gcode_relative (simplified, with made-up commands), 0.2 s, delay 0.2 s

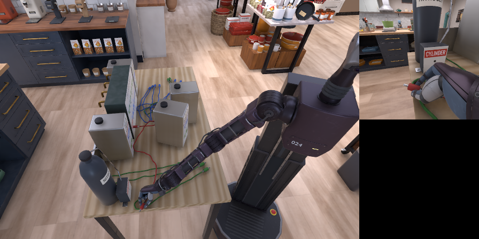R 450 -561 886, 66 -3 -75, -2 -100 3, 3, tips 13 27 104, 13 49 105, 6 37 57, -8 34 51, -17 34 46. Base. Camera 711 -254 1830, -64 -28 -71, -40 92 0

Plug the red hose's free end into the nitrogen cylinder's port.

G91 G1 X-0.4 Y0.0 Z13.9 A0.0 B0.0 C0.0 S0.0
M100 (middle) 0.0 0.1 -1.4
